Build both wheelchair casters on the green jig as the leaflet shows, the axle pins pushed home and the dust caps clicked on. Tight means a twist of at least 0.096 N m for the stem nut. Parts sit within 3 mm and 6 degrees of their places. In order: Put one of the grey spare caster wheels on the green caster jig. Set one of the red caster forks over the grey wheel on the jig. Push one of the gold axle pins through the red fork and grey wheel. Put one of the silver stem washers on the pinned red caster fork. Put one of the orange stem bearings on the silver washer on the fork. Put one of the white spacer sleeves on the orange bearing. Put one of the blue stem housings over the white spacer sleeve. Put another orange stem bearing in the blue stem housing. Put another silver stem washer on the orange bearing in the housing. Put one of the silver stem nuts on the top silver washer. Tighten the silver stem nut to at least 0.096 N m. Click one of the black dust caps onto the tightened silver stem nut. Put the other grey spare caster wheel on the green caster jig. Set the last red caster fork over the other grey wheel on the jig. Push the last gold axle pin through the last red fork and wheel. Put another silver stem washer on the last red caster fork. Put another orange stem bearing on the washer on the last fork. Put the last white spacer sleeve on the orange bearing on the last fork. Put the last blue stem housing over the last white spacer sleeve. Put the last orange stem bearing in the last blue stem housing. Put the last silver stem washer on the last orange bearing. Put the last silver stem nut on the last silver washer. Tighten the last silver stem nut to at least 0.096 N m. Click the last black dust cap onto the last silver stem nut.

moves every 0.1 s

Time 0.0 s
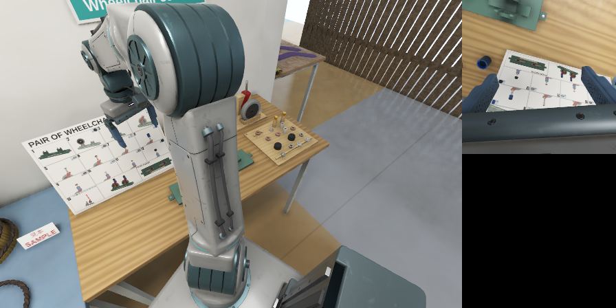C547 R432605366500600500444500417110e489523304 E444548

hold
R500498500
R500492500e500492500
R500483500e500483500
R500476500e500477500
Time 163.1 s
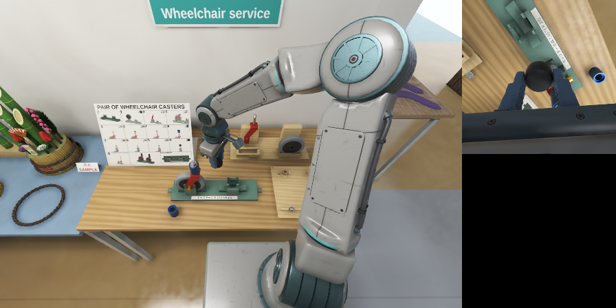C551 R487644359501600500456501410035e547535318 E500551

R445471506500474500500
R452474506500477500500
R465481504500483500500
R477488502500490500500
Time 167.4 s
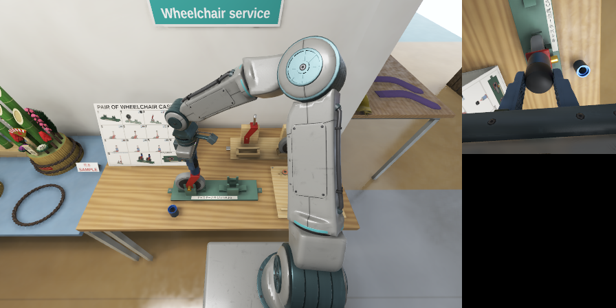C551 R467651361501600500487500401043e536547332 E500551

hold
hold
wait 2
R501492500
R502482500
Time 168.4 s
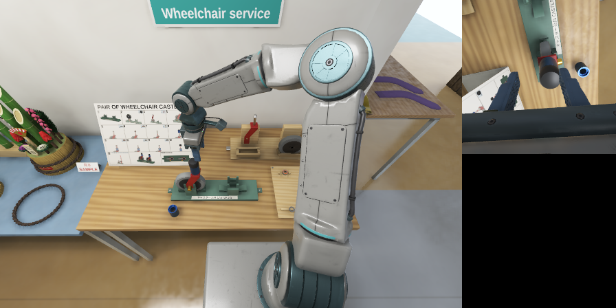C551 R477640366501600500487501401052e543542327 E500551

R564509531499498500500
R565511532499498500504
R564511531500498500500e537509499
R564511531500498499500e537511499
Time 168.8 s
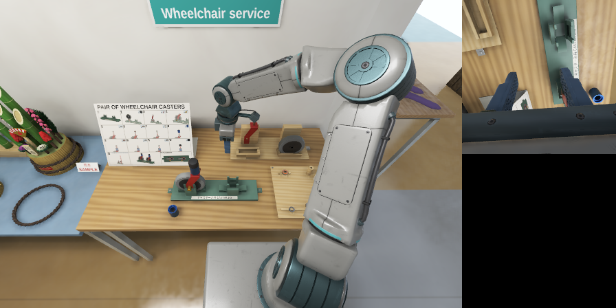C551 R503644378500600500490500400056e558544326 E500551

R565511531500498499500e535512500
R564511531500497500500e534514500
R564511531e533516501
R564511531501498500500e531518501
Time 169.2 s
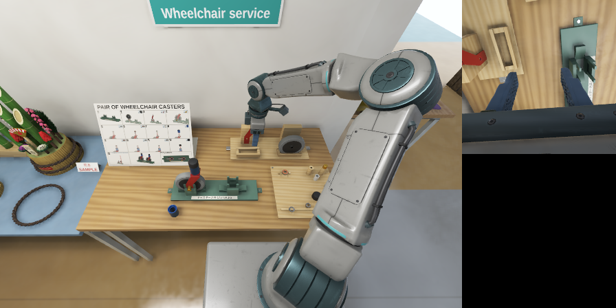C551 R529649390500600499494499400056e572550326 E500551

R564511531501498499500e529520502
R563511531500497499500
R564511531
R564511531500498500500
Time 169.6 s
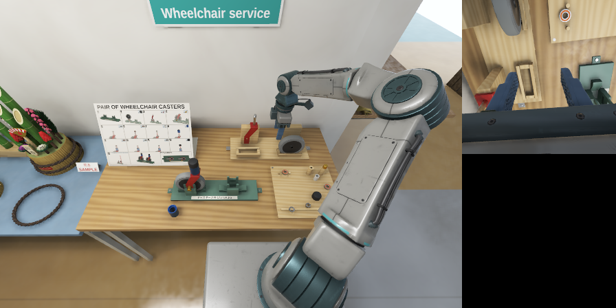C551 R555653402500600499497499400056e584559328 E500551

R560510529501498500500
R555509527501498500500
R540507520
R526504513e508515505
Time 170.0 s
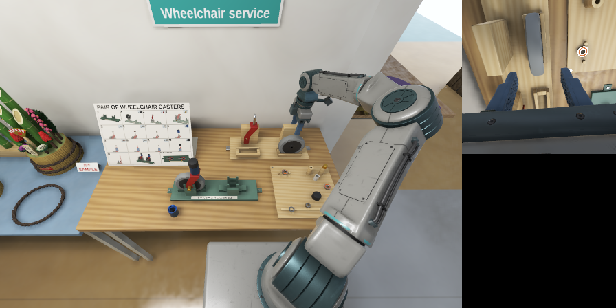C551 R574657411500600499499499400056e590568330 E500551

R511501506
hold
R500500500
hold
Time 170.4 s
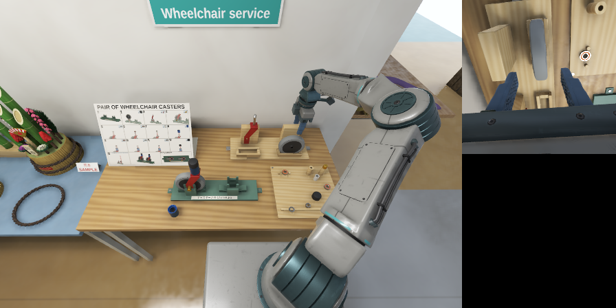C551 R576657412500600499499499400056e591570331 E500551

hold
R500507499500499500500
R500516499
R500528498
R499533498
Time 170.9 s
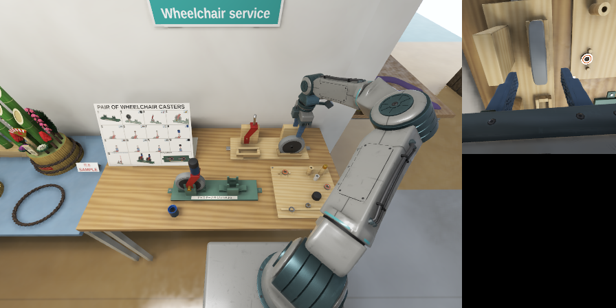C551 R577663412500600499500499400056e592573332 E500551

R499532499
R500526500
R500519500
R500513500
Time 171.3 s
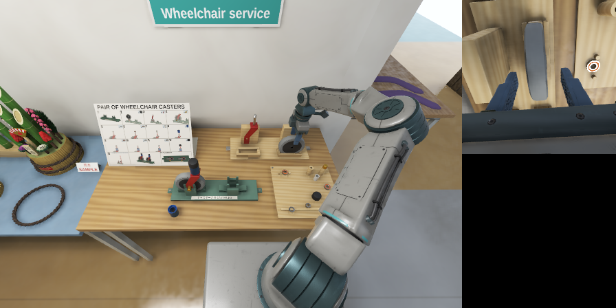C551 R576674411500600499500499400056e592578334 E500551

R500506500
hold
R500500500
R500500500500500500460
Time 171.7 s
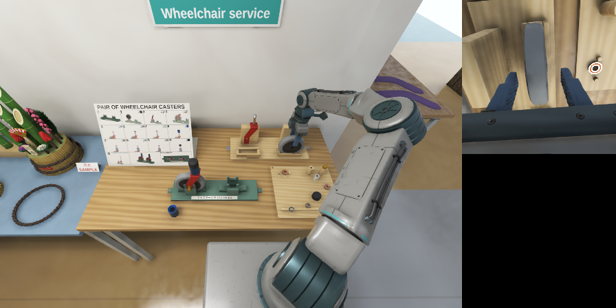C551 R576676412500600499500499400056e592578335 E500551

R500500500500500500460
R500500500500500500460
R500500500500500500474
hold
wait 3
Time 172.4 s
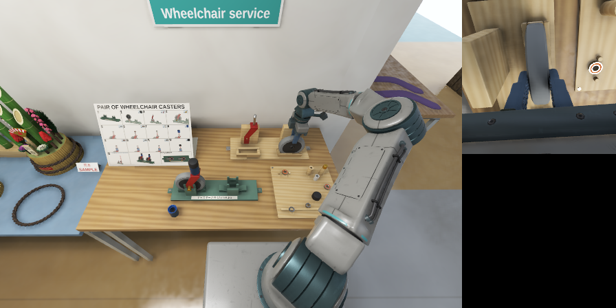C551 R576676412500600499500499400026e592579335 E500551

R500492499e502498498
R499482499e501493496
R496467497e498482491
R489457492e495474488
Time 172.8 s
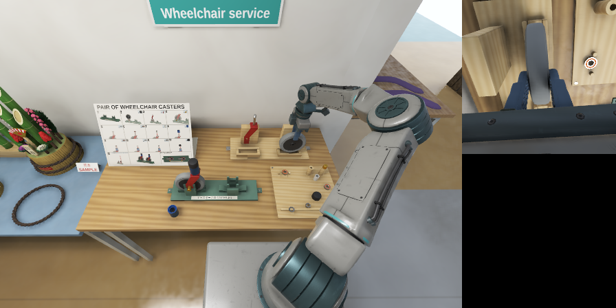C551 R575667411500600500500500400026e592575333 E500551

R472462480e492467485
R456475468e489465484
R445486460e486466485
R443489458e483468487
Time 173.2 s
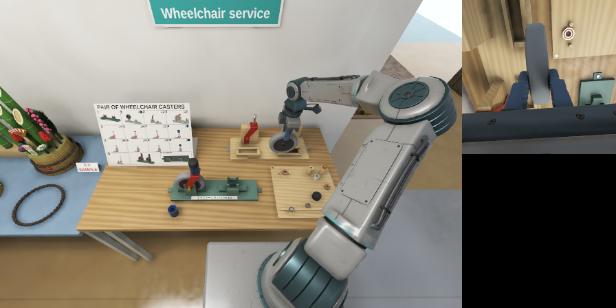C551 R558658398501600500500500400026e589562327 E500551

R442490458e480471489
R442490458e477473490
R442490459e475475491
R443490459e473476492
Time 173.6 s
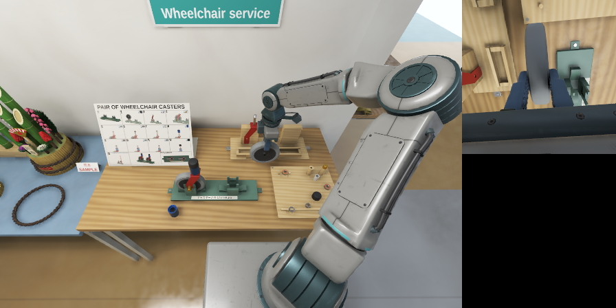C551 R535654382501600500500500400026e580550322 E500551

R443490459e472478493
R444490459e471480494
R446490461e471483495
R452491465
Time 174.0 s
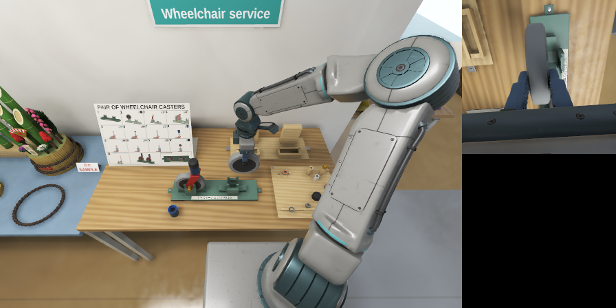C551 R512650366501600500500500400026e568542320 E500551

R464493474
R477496483
R490498493
R497499498
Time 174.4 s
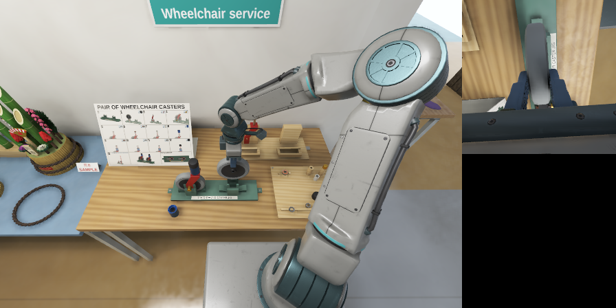C551 R504649360500600500500500400026e561539319 E500551

hold
hold
R500506500
R500514500
R500524500
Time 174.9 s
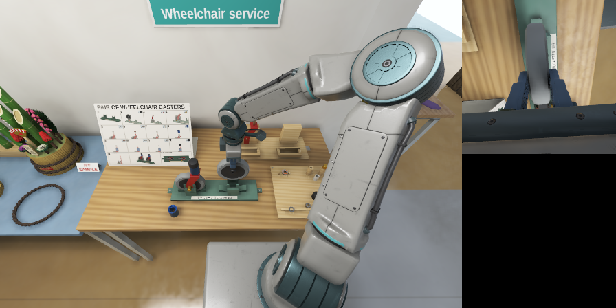C551 R504652360500600500500500400026e561540320 E500551

R500529500
R500532500
R500531500e496516520
R500527500
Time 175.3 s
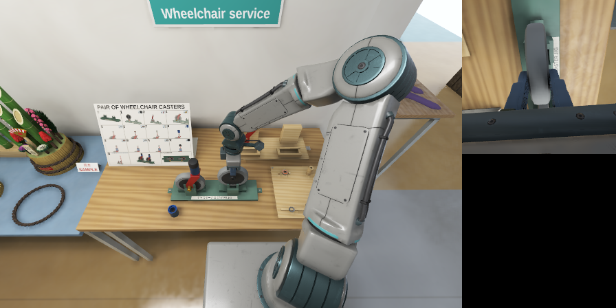C551 R504664360500600500500500400026e559546328 E500551

R500522500
R501517500
R500514499
R501511500
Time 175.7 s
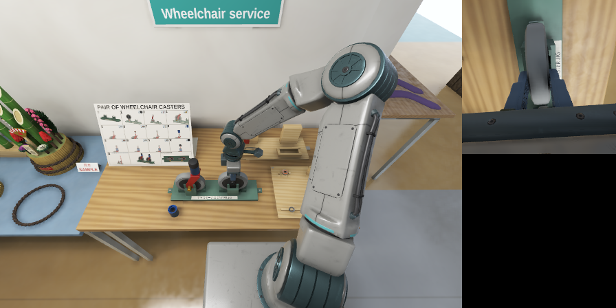C551 R504673360500600500500500400026e557550333 E500551

R500508500
R500505500
hold
hold
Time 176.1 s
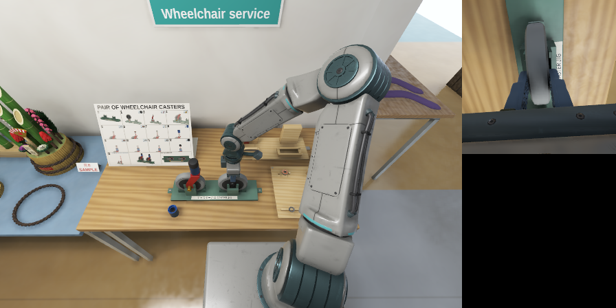C551 R504675361500600500500500400026e556551334 E500551

R500501500500500500524
hold
hold
hold
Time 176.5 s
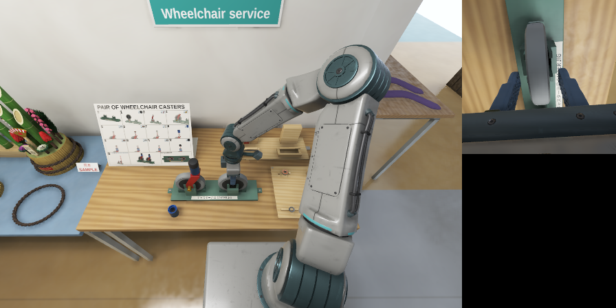C551 R504675360500600500500500400050e556551334 E500551

hold
hold
R500492500
R501483500
R502468503
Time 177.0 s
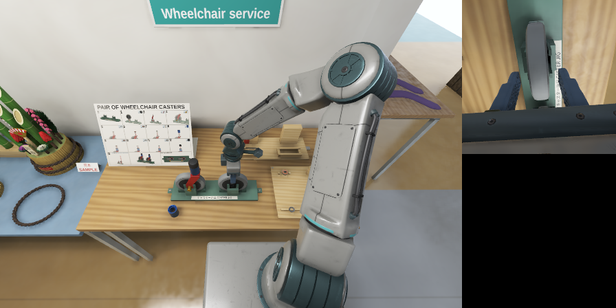C551 R504671360500600500500500400050e557549332 E500551

R503456508
R507451522e517487479
R513453536e519496488
R518459549499501500500e517505498
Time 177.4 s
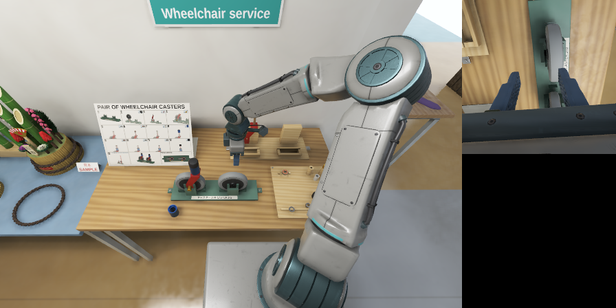C551 R508652371500600500500500400050e563544325 E500551

R520465555500501500512e513510506
R521473559
R522480562
R523489564
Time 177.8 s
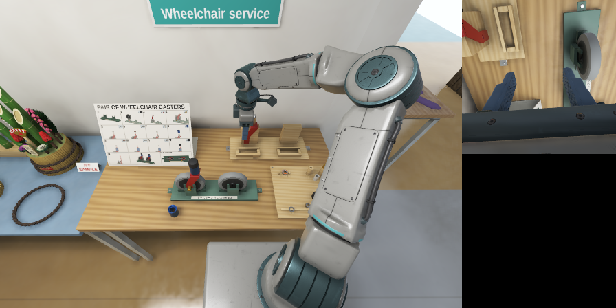C551 R516641395500600499499499400062e567550329 E500551

R523498565
R523508565e495540534
R522516563e492545536
R520521557e488545533
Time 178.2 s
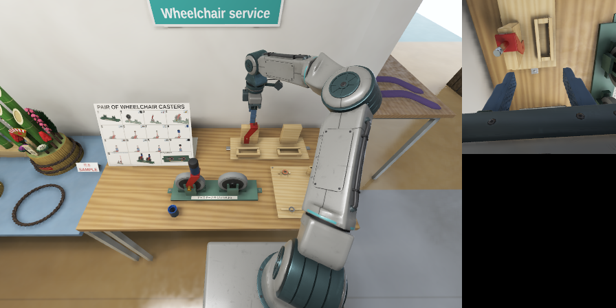C551 R526645420500600499499499400062e565565342 E500551

R517523549e485542528
R512520535
R508514522
R504507510
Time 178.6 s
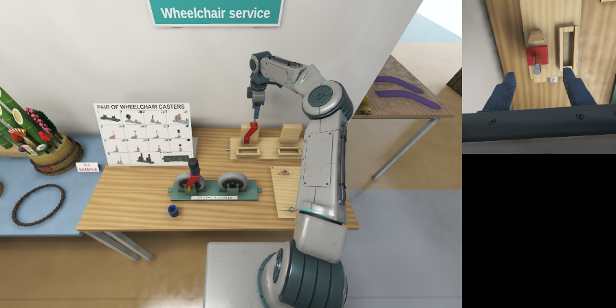C551 R531651432500600499499499400062e560578351 E500551

R501502504
R500500501500501500500
hold
hold
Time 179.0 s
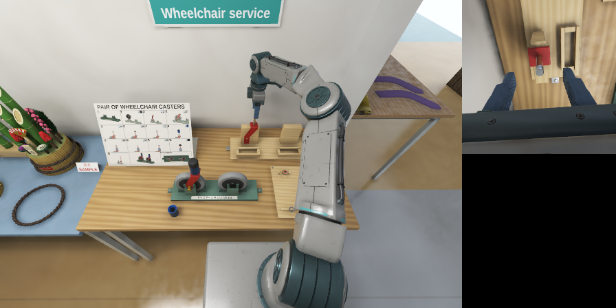C551 R531651433500600499499499400062e559579351 E500551

R499506500
R499513499
R499523499
R500529499
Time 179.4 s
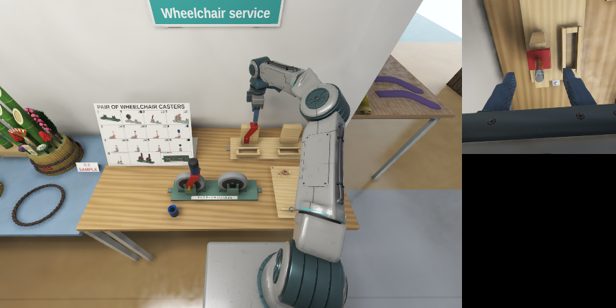C551 R530658433500600499499499400062e560581352 E500551

R500533499
R500532500
R500527500
R500520500
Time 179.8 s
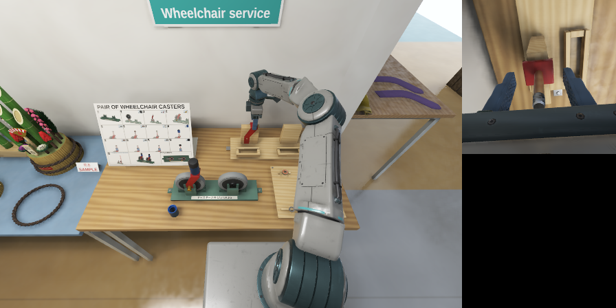C551 R530670433500600499499499400062e560586354 E500551

R499514499
R500511499
R500506500
hold
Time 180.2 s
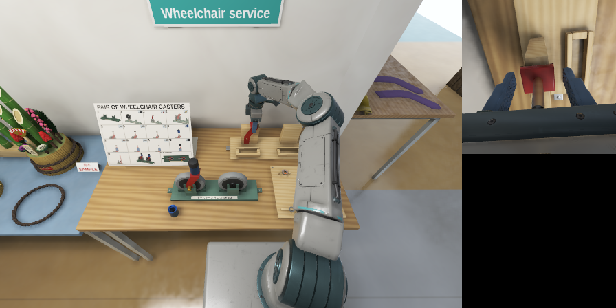C551 R530673432500600499499499400062e560589354 E500551

hold
R500500500500499500460
R500500500500499500460
R500500500500500500460
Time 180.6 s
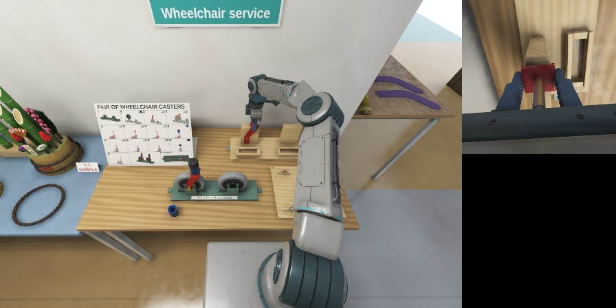C551 R530673432500600499499499400040e560589355 E500551

R500500500500500500490
R500500500500500500490
R500500500500500500490
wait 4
R500492500e503499499
R500482500
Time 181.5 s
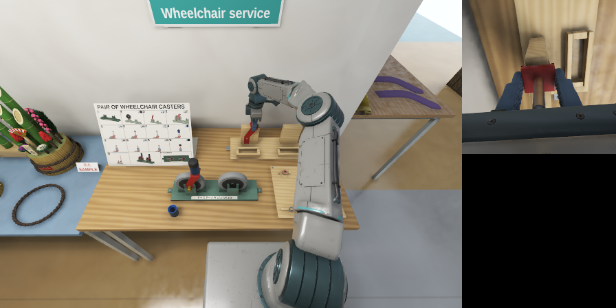C551 R530673432500600499499499400040e560589354 E500551

R500466500
R500454499
R500447499
R500447499
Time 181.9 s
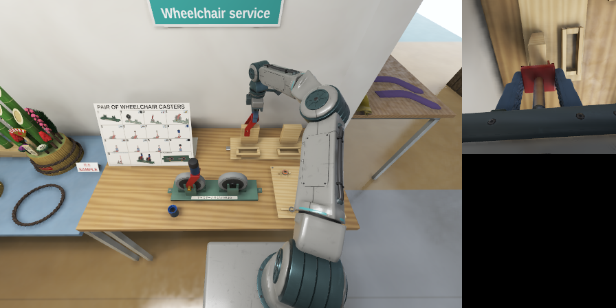C551 R530657432500600499499499400040e560581352 E500551

R499449494
R496452484e505471485
R491461464e515461475
R487471446e521454466
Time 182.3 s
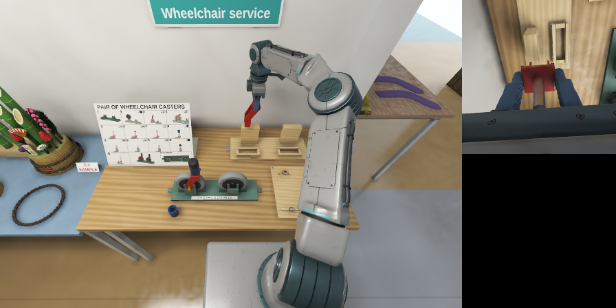C551 R529638426500600500499500400040e562569345 E500551

R484482435
R483488432
R482494431
R482499430e506464460
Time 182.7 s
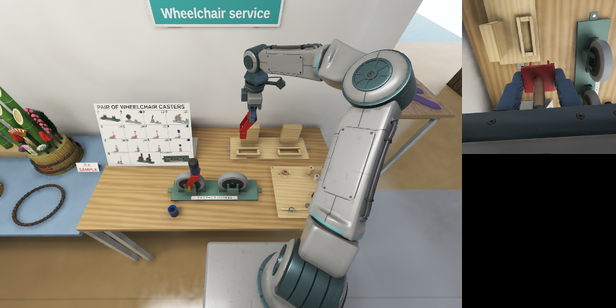C551 R522633400501600500499500400040e567550329 E500551

R482505430e503469463
R483510432e499473465
R484514437e495476470
R485516444e493481475
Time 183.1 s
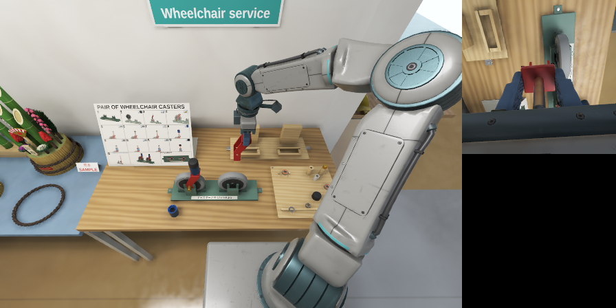C551 R515636373501600500499500400040e567538315 E500551

R489513458
R493509473
R497503488
hold
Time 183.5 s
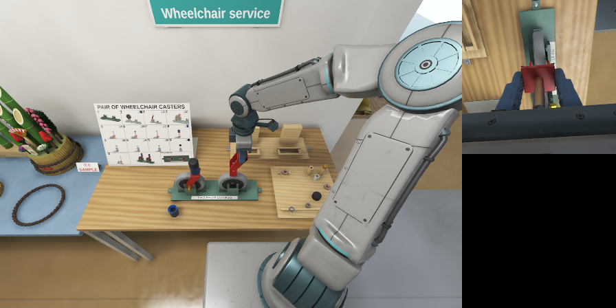C551 R511641360500600499499499400040e565534310 E500551

hold
hold
R500506500
R500513500
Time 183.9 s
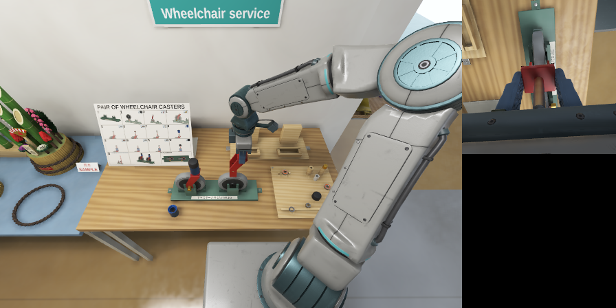C551 R511642360500600499499499400040e565535310 E500551

R500523500500499500500
R500529500
R500528500
R500522500
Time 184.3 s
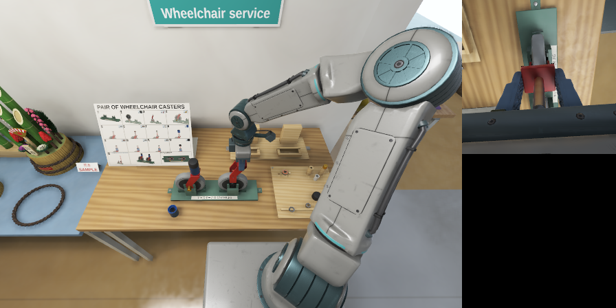C551 R511653360500600499500499400040e564538317 E500551

R500516500
R500514499
R500517500e500509512
R500520500e500511514
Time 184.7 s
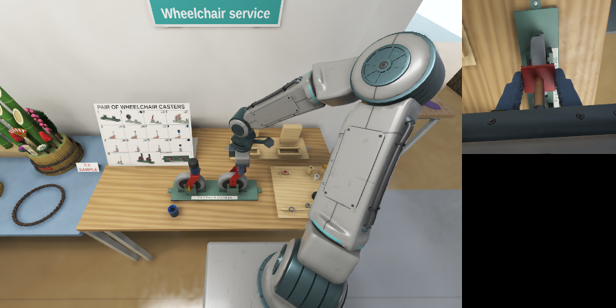C551 R511660360501600499500499400040e563541321 E500551

R500521500
R500519500
R500515500
R500510500
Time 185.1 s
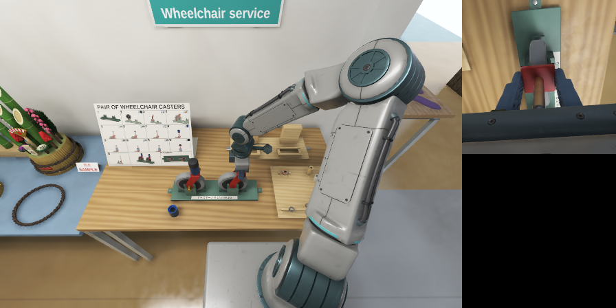C551 R511668360501600499500499400040e562545327 E500551

R500505499
hold
hold
R500501500
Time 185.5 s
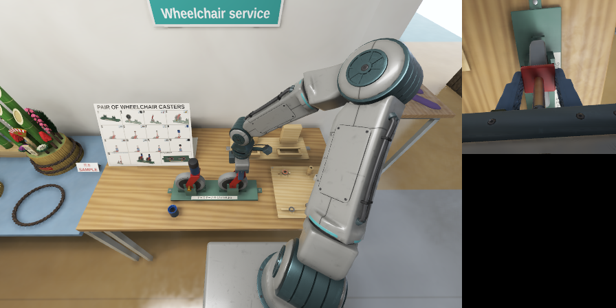C551 R511668360500600500500500400040e562546327 E500551

hold
R500502500500500500519
hold
hold
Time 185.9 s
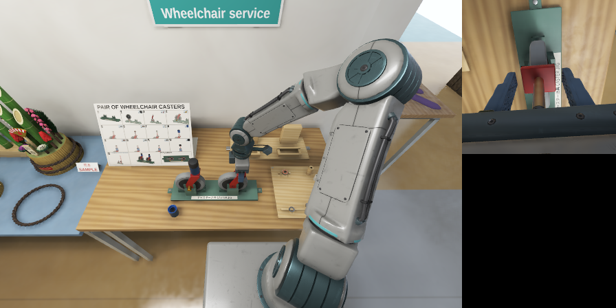C551 R511669360500600500500500400059e562546327 E500551

hold
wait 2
R500493500
R500483500
R500469500
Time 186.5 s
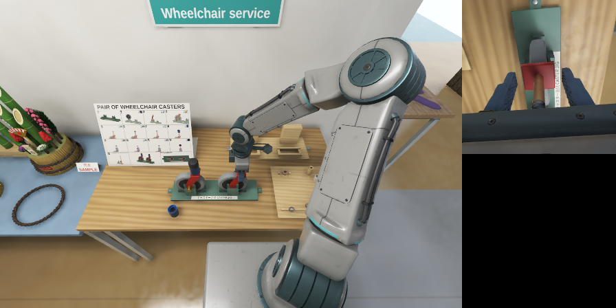C551 R511666360500600500500500400059e562545325 E500551

R500457500
R500451500e508480469
R500452500e507482471
R501463500e504487478
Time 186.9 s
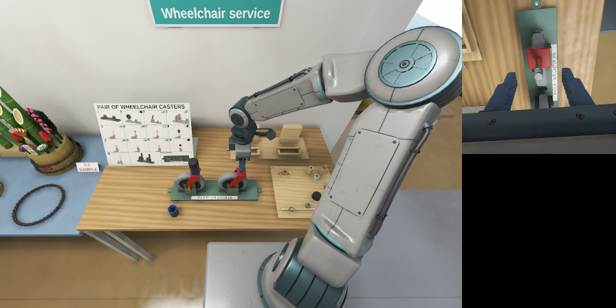C551 R511648361500600500500500400059e564537314 E500551

R500475500e501492485
R500488500
hold
hold
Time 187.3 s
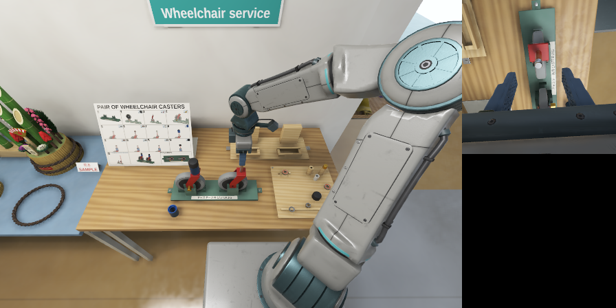C551 R511641360500600500500500400059e565535310 E500551

hold
B496500500
B485500500
B470500500
B455500500
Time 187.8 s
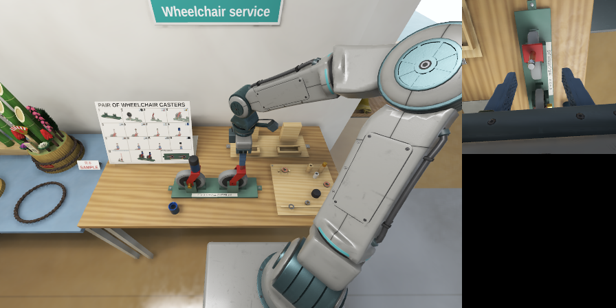C551 R511641360500600499500499400059e565535309 E500551

B444500499
B439500499
B439500499
B446500499
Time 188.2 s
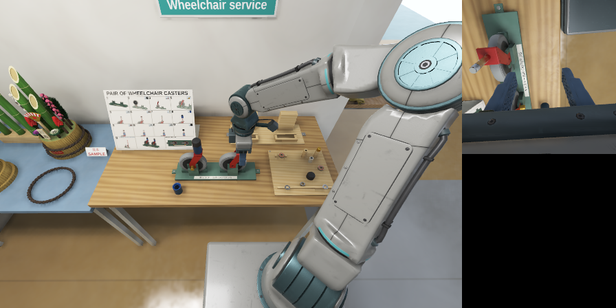C551 R511641361500600500500500400059e565535310 E500551

B457500500
B473500500
B488500500
hold
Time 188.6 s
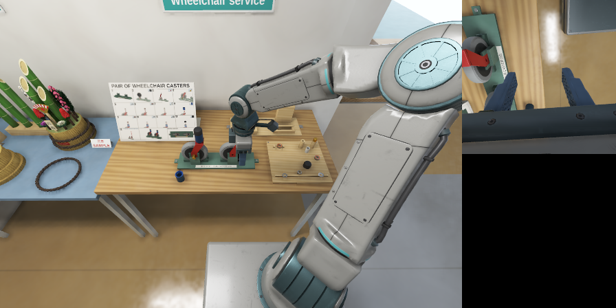C551 R511641361500600500500500400059e565535311 E500551

hold
hold
hold
hold
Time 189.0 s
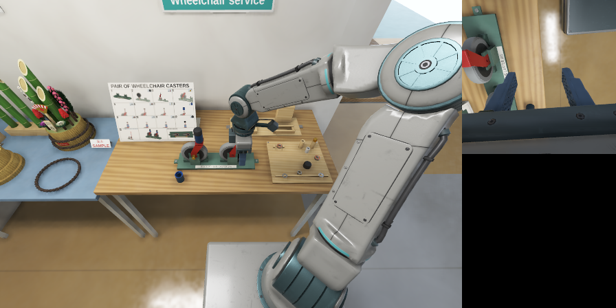C551 R511641360500600500500500400059e565535310 E500551

hold
R507502504500500498500
R516506510500500495500
R530511519500500490500
R543516527500500486500
